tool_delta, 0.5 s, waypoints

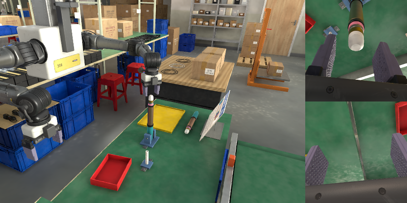R -352 462 578, 0 100 0, 40 0 92, 94. L 4 440 1024, 0 100 0, 91 0 41, 56. Base. Camera 1496, 1 44 90, 100 -3 0

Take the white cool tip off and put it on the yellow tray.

R500500500500500500500 L497500528500500500459 B500501500
